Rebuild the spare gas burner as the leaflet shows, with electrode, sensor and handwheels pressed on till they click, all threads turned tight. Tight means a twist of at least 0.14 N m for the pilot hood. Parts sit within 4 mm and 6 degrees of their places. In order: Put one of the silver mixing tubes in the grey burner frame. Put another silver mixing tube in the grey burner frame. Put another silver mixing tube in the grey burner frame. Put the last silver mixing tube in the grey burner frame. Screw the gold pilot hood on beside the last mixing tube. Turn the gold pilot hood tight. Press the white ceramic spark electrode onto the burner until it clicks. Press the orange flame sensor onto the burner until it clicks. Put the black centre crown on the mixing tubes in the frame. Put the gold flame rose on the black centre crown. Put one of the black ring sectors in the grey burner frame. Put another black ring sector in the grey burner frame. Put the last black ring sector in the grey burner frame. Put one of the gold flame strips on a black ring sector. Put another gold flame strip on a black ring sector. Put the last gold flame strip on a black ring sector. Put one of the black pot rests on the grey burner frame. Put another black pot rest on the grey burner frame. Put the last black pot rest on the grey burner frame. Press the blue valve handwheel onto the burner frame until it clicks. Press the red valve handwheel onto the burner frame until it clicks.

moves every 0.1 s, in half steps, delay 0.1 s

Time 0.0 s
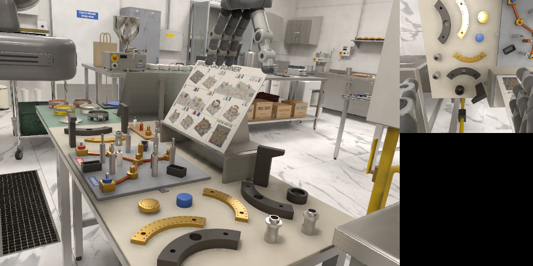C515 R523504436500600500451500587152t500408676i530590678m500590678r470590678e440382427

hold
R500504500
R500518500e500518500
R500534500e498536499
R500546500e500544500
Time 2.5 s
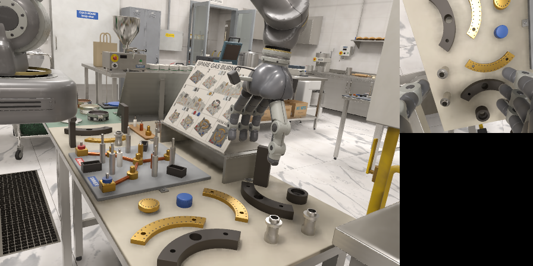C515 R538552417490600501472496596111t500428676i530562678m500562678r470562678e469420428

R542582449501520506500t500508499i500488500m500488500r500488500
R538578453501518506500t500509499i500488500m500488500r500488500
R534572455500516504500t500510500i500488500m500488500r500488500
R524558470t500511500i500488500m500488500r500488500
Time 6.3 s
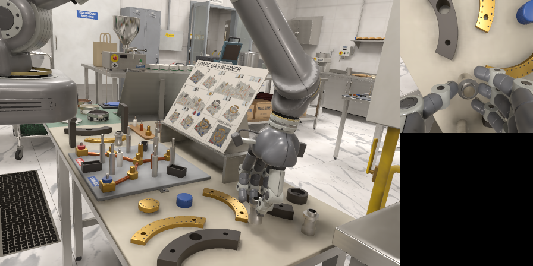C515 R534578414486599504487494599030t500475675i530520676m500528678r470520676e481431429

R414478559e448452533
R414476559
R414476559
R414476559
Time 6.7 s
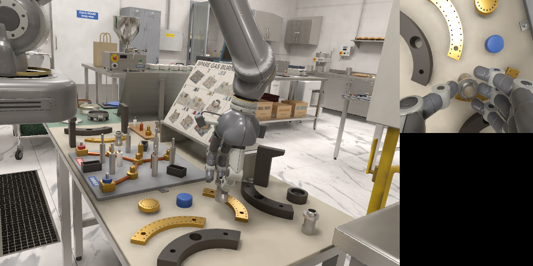C515 R512572429486599504487494599030t500475675i530520676m500528678r470520676e468421435

R414476559
R416476560
R414476559
R414478559e438470519
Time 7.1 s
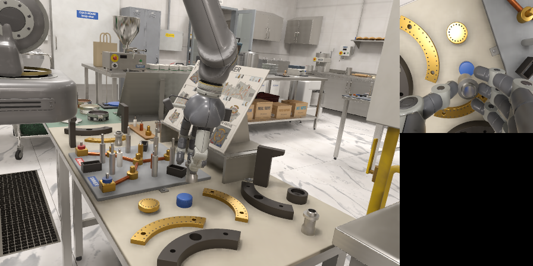C515 R496567441486599504487494599030t500475675i530520676m500528678r470520676e454412439

R414478559
R414476559
R414476559
R414486559
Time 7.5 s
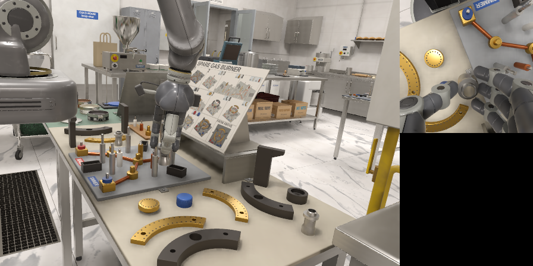C515 R474561456486599504487494599030t500475675i530520676m500528678r470520676e440405441

R414498559
R427522551
R445548538
R469554523
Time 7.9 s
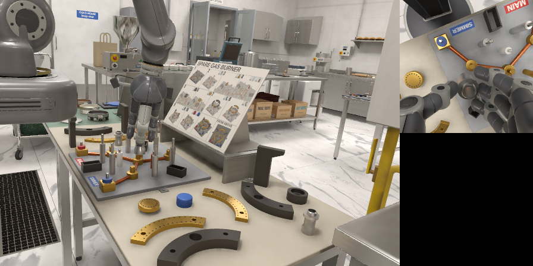C515 R457566468486599503487495599030t500475675i530520676m500528678r470520676e436406447

R487544509502502501500
R497524501
R501506498502500501500
hold
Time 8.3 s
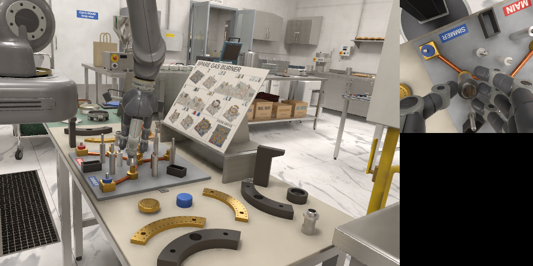C515 R456573469486599504488494599030t500475675i530520676m500528678r470520676e442410451

hold
Rt500506499m500488497
R501500498503500502500
R503502499504500505500
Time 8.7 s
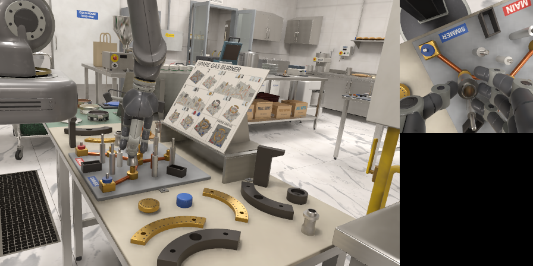C515 R456573469485599504487494599030t500475675i530520676m500528678r470520676e443410450

R504504498506500506500t500508498i500499500r500499500
R504504498506500506500e521506490
R502504497504500505500e515506495
R500508500
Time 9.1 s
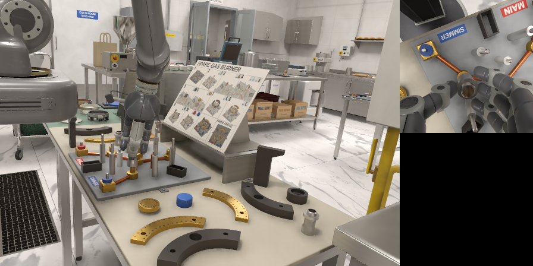C515 R457574468481598508488489599030t500475676i530519676m500528678r470519676e447411448

R500510500
R500510500
R498510499
R500510500
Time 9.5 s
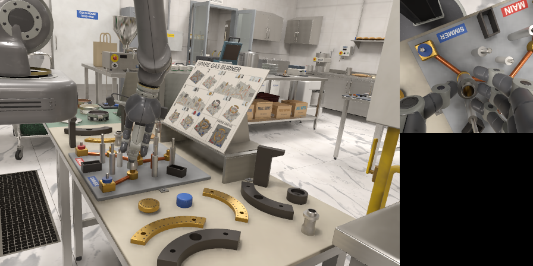C515 R456576468480598508488489599030t500475676i530519676m500528679r470519676e450413449

R500510500
R500510500
R500510500
R500510500
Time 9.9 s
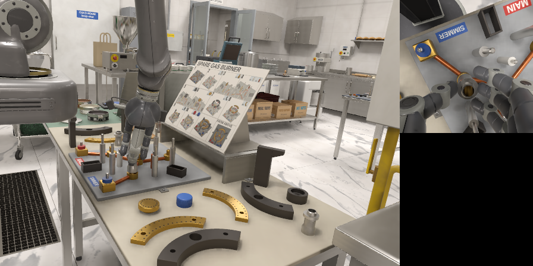C515 R456578468480598508488489599030t500475676i530519676m500528679r470519676e453415449

Ri500499500m500487496r500499500
hold
hold
R501504498t500505499m500492498
R501506498t500501500m500499500
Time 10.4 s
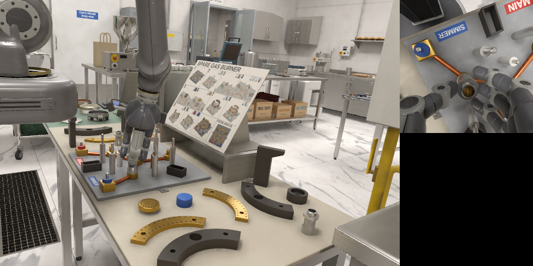C515 R456579468480598509488489599030t500475675i530518676m500528678r470518676e453415449

R500504500t500499500i500502500m500501500r500502500
R500498500t500497500i500504500m500502500r500504500
R498482499t500496500i500505500m500503500r500505500
R500464500t500493500i500509501m500505500r500509501
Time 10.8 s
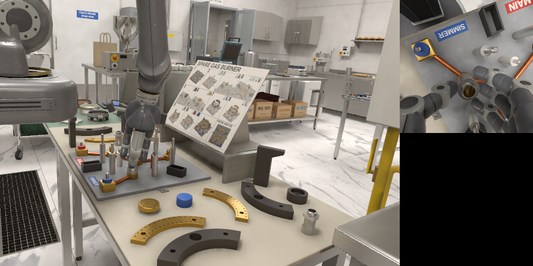C515 R456578468480598509488489599035t500473676i530521676m500531679r470521676e452414449

R507440497t500490500i500513501m500508499r500513501
R517424492500502500500m500504499
R544432480498506499500t500494500i500508501r500508501
R571450467498510499500m500499500
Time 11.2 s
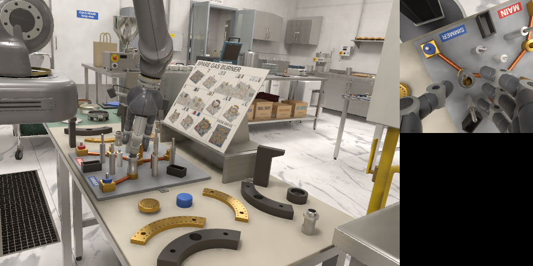C515 R461564466482598509490489599049t500464676i530533677m500537678r470533677e439405441

R587474461499516497500
R592494457498522496500
R592506457498526496500i500501500r500501500e536516507
R591510459498526496500
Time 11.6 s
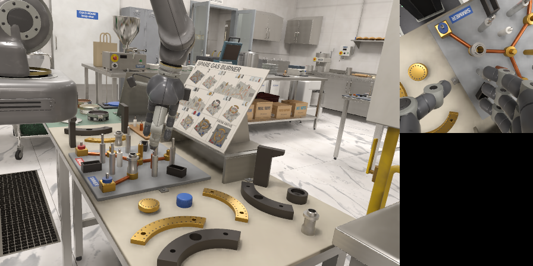C515 R481561457485598511505489599050t500462676i530535678m500536678r470535678e444407439

R591512459497524493500
R592510457497524493500
R592510457497524493500
R592510457496524495500
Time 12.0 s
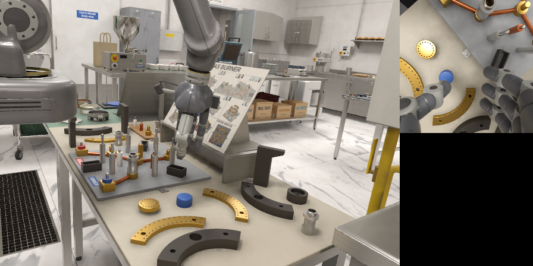C515 R499563449490599512521491597050t500462676i530535678m500536678r470535678e454412439

R590510460496524495500
R591510459497526493500
R591512459497526493500
R591512459498524496500e546536506
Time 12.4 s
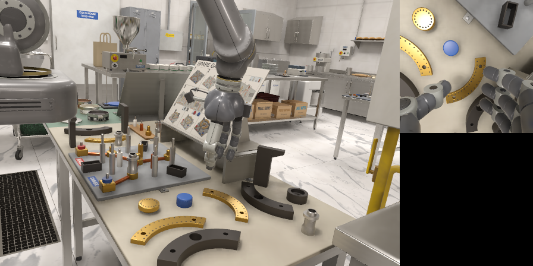C515 R520565439495599511540492591050t500462676i530535678m500536678r470535678e465419439

R591510459496524495500e545540508
R591510461497524493500e543540504
R590510460496524495500
R591510459496524495500
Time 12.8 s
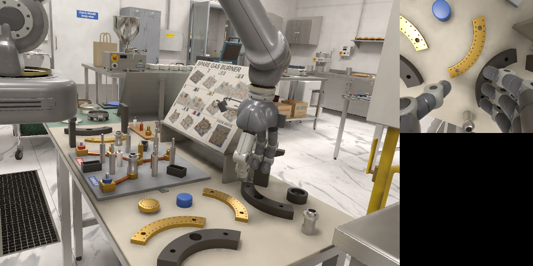C515 R540568430500600509556493582050t500462676i530535678m500536678r470535678e475429440

R591510459496524495500
R589510458496524495500
R586514463498520496500
R579516465498514496500
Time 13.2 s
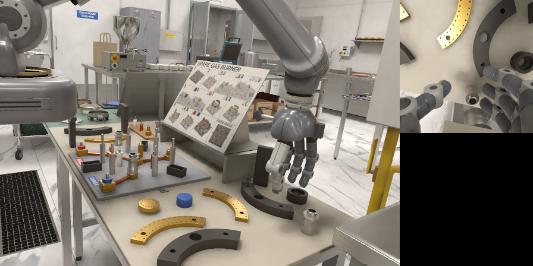C515 R561570421503600505570494571050t500462676i530535678m500536678r470535678e486441439

R557518475
R533520486
R513512494
hold
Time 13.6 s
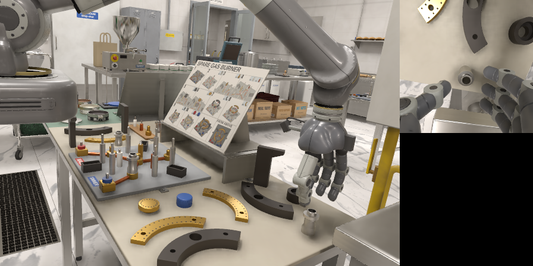C515 R571575416504600504573494568050t500462676i530535678m500536678r470535678e491449436

hold
hold
R500510500
R500524500
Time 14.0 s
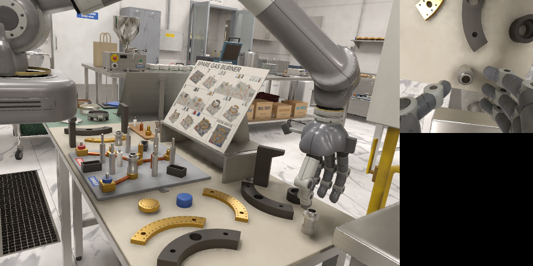C515 R572575416504600504573494568050t500462676i530535678m500536678r470535678e491449436

R500540500
R500548500e514532504
R500540500
R500528500
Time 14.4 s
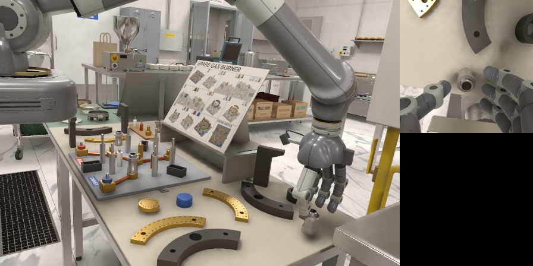C515 R572584416504600504573494568050t500462676i530535678m500536678r470535678e494455436

R498514499
hold
hold
hold
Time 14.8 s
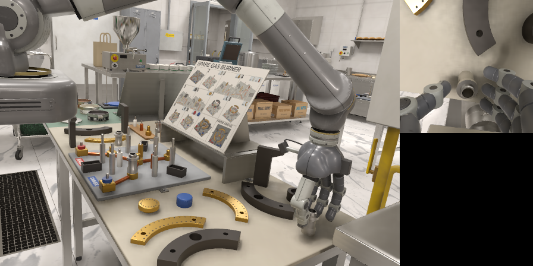C515 R571586416505600504573494568050t500462676i530535678m500536678r470535678e494456436

Rt500504500i500496500m500496500r500496500
Rt500512500i500488500m500488500r500488500
Rm500488500
R500500500t500501500i500499500m500499500r500499500
Rt500503499i500500499m500499500r500500499
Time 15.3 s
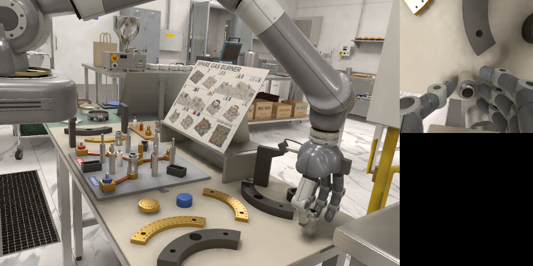C515 R571586416505600504573494568032t500471676i530526678m500527678r470526678e494456436

Rt500506497i500499499m500497498r500499499
Rt500512497i500494499m500493499r500494499
Rm500494498
R500498500t500508498m500493498
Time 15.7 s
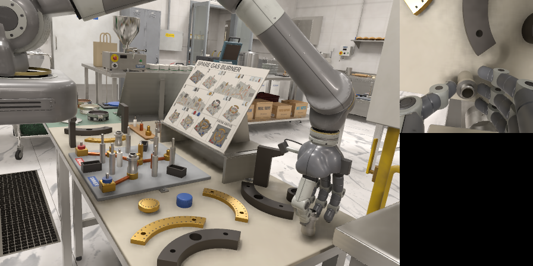C515 R571586415505600504573494568031t500474675i530524677m500528678r470524677e494456436

R500484500i500497500m500490498r500497500
R498464503
R487442513t500506499
R474428526t500507499i500499500m500488497r500499500
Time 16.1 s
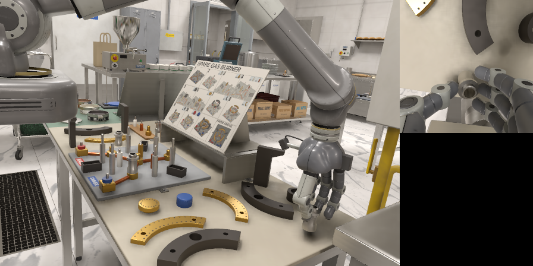C515 R571581416505600504573494568030t500475675i530521677m500529679r470521677e492450437

R456430546
R442446560
R433462571t500509498i500498500m500488497r500498500e444446547
R428474575e443454549
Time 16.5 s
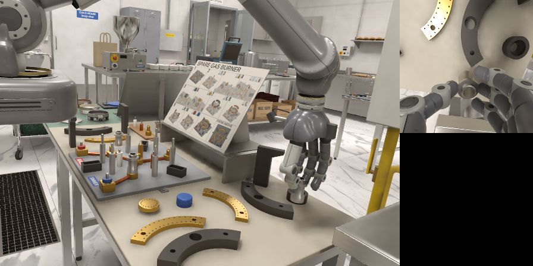C515 R559567429505600504573493568030t500475676i530520677m500528679r470520677e480436445

R427482577
R428484575
R428484575t500506498m500489498
R428484575t500504499i500501501m500490498r500501501
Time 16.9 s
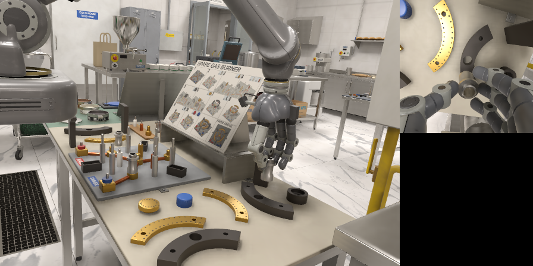C515 R542563446505600504573493568030t500476676i530518677m500529679r470518677e467427453

R426484574t500503499i500502501m500491498r500502501
R426484574t500502500i500503501r500503501e438474534
R428484575t500502499m500492498
R429484578t500502499i500502500m500493498r500502500
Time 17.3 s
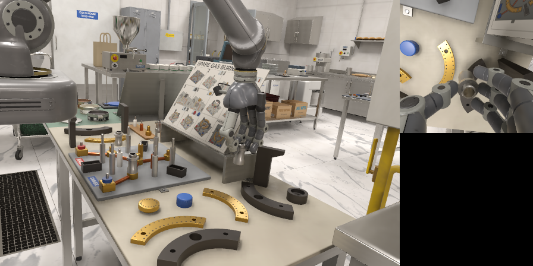C515 R528560461505600504573493568031t500474676i530520678m500528679r470520678e453420460

R428484575t500502499
R427484572
R426484574t500505499i500499500m500492498r500499500
R428484575t500509497i500498499m500490497r500498499e439488520
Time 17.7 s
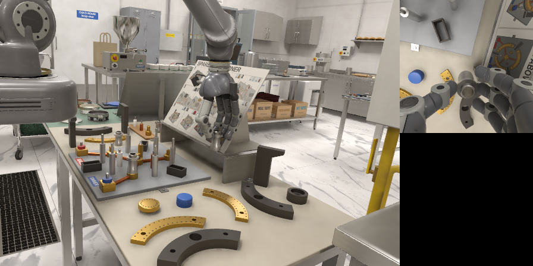C515 R510556480505600504573493568031t500473676i530522678m500527679r470522678e439416463

R428486575t500510497i500497499r500497499
R428488575t500509497
R428494575
R428504575t500507498m500490498
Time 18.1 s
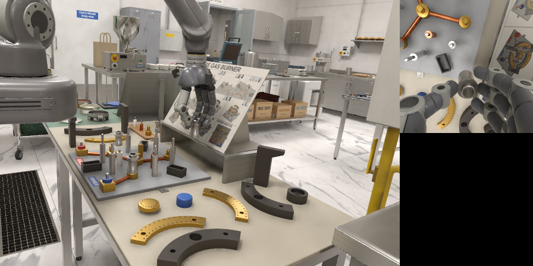C515 R493554497505600504573494568030t500475676i530519677m500528679r470519677e426414467

R432522573m500491498
R437542564t500506498i500501500r500501500
R452562548e486536548
R471572531t500505498
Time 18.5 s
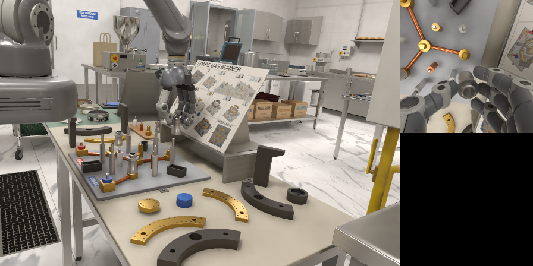C515 R480563511505600504573494568030t500475676i530520677m500528679r470520677e420419476

R486562515m500490497
R496542502m500489497
R501518498t500507498i500499500m500488497r500499500
R501504498t500509498i500498500
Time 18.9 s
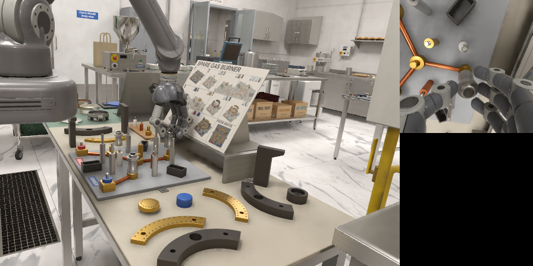C515 R478573513505600504573494568030t500474676i530520677m500528679r470520677e423425481

Rr500498500
hold
Rt500506498i500501500m500490497r500501500
R499502497504500500500t500504498i500502500m500491497
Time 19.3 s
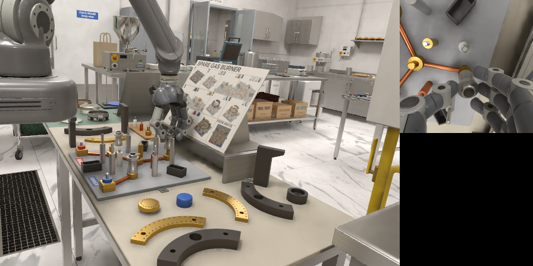C515 R478573513505600504573494568030t500475676i530518677m500528679r470518677e423425481

R499506494509500501500t500503499i500503501r500503501
R500508496t500502499m500492498
R501508498503500499500t500504499m500491498
R499508502t500507498i500499499m500490497r500499499
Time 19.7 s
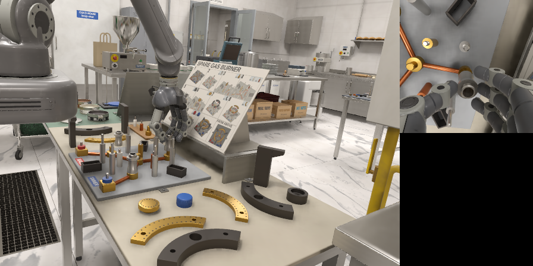C515 R478574513504600508573491568031t500474676i530521678m500528679r470521678e427424480

R500508500
R501510498
R500512500t500508497i500499500m500490497r500499500
R500510500t500509497m500489497
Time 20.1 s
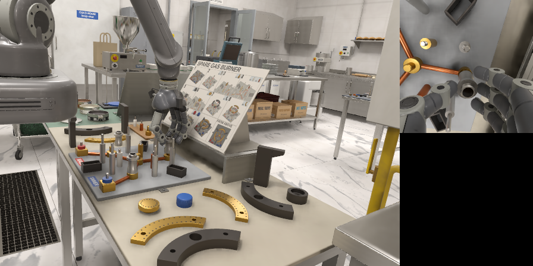C515 R478577513504600508573491568030t500474676i530519677m500527679r470520677e428425480

R500510500i500499500r500499500
R500510500t500509497
R500508500
Rt500508498
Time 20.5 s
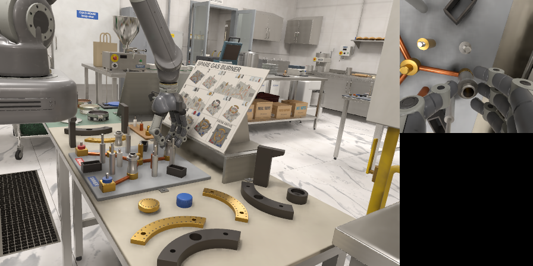C515 R478579513504600508573491568029t500475676i530519677m500528679r470519677e429426481

R500498500
hold
hold
hold
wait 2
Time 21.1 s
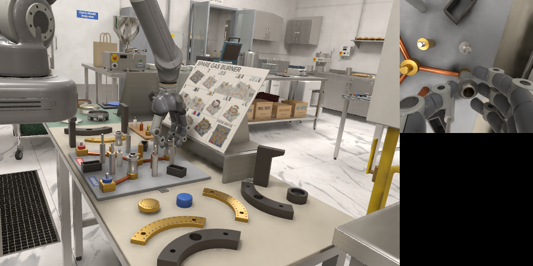C515 R478579513504600508573491568031t500474676i530519677m500529679r470519677e429426481

R500502500t500504499m500494499
Rt500500499m500499500
Rt500498500i500502500m500501500r500502500
R500498500t500497500i500503500m500503500r500503500
R501482498t500496500i500505500m500504499r500505500
R500460500t500492500i500510500m500507499r500510500
R493434507500502500500t500490500i500513501m500507499r500513501
R485420519500504500500i500511501m500504499r500511501
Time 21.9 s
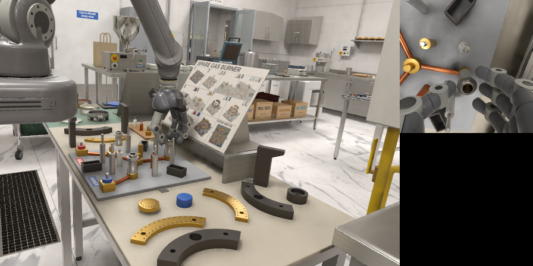C515 R478573513504600509573491568042t500469676i530526677m500534679r470526677e424421477

R471428545501512503500i500507501m500501500r500507501
R457448570502522504500m500499500
R448472585502530504500
R443490589504534505500e442524531
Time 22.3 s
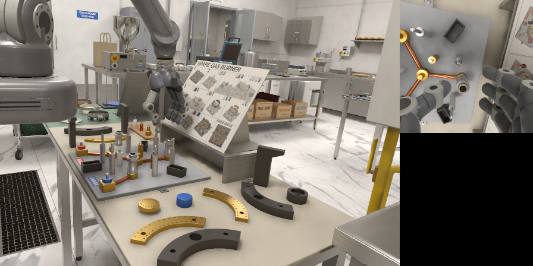C515 R469558527504599510583491555051t500462676i530535678m500536678r470535678e412419477

R446498591507536504500i500501500r500501500e446532536
R453500596507536504500
R461502598507536504500
R468504601508534503500
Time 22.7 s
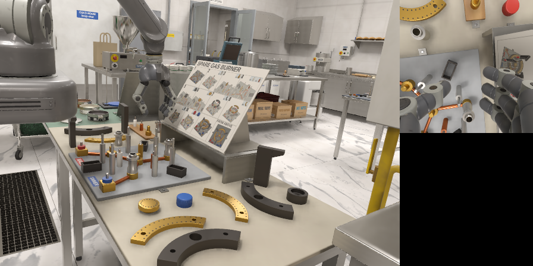C515 R458558549504599513595493529050t500462676i530535678m500536678r470535678e401427485

R476502604509534501500
R483502603509536501500
R492502604509536501500
R498502606511536502500e485570542
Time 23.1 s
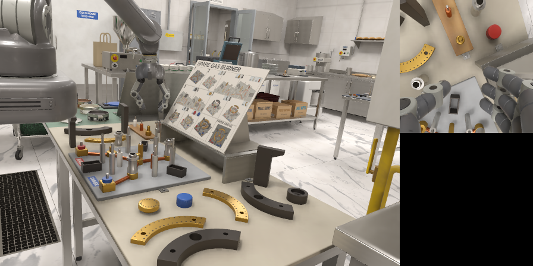C515 R454559572507598517600493501050t500462676i530536678m500536678r470536678e396441495

R504502605512536500500
R506504606510536499500
R508512605510534499500
R509524601510532499500
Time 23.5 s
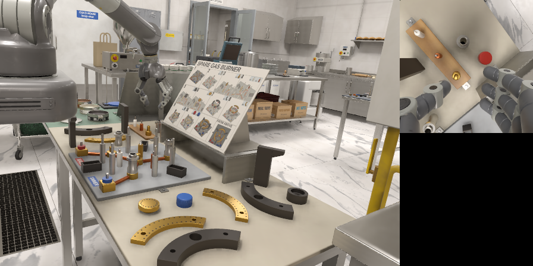C515 R455559593511597519597494476050t500462676i530536678m500536678r470536678e396460504

R509544586508524498500
R507560566506514499500
R507558538
R506544513
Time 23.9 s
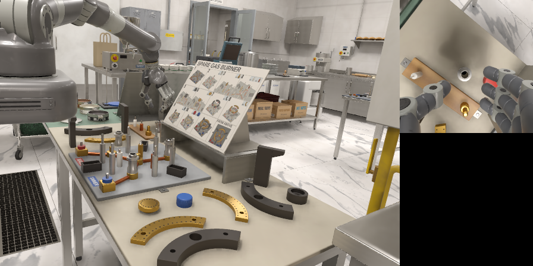C515 R456572611515597520592494461050t500462676i530536678m500536678r470536678e405480510

R503522502
hold
hold
hold
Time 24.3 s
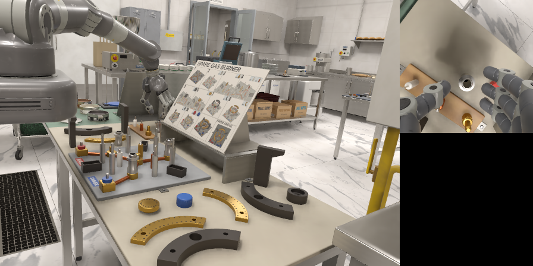C515 R456575611515597521592494461050t500462676i530536678m500536678r470536678e405482510

hold
hold
R503498499
hold
hold
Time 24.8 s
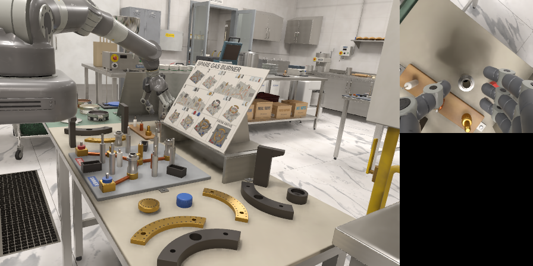C515 R457574611515597521592494461050t500462676i530536678m500536678r470536678e405481510

hold
R500510500
R501522498
R502538497
R502548497
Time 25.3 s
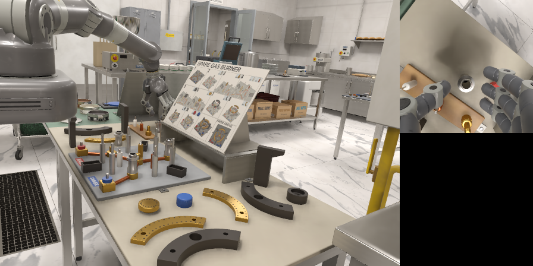C515 R457579611515597521592494461050t500462676i530536678m500536678r470536678e406484511

R501542498
R501528498
R498512499
hold
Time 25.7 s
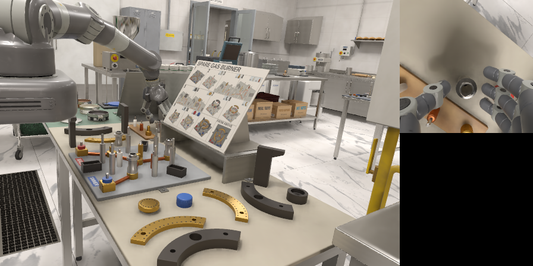C515 R457586610515597521592494461050t500462676i530536678m500536678r470536678e407488511

R500500500
hold
Rt500504500i500496500m500496500r500496500
Rt500512500i500488500m500488500r500488500
R500500500m500488500
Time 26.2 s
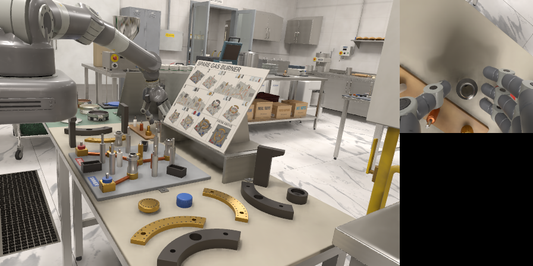C515 R457586611515597521592494461038t500468676i530529678m500529678r470529678e407488511

Rt500501500i500499500m500499500r500499500
Rt500503499i500500499m500499499r500500499
R501500498t500506497i500499499m500497498r500499499
Rt500512497i500494499m500493499r500494499
